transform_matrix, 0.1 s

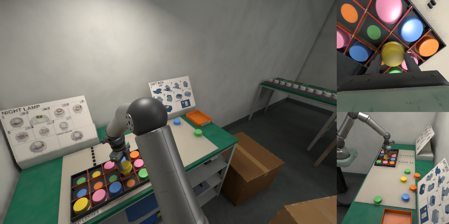R 549 53 87, -4 -4 -100, 70 -71 0, 57. Base. Camera 9 103 708, 73 -45 -52, -52 -85 0
matrix: 0.710 0.703 -0.039 0.549 0.702 -0.711 -0.041 0.053 -0.056 0.002 -0.998 0.087; gripper: 0.057
base: 0.000 0.000 0.000

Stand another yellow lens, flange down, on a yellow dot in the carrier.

matrix: 0.709 0.704 -0.039 0.549 0.703 -0.710 -0.041 0.052 -0.056 0.002 -0.998 0.085; gripper: 0.052
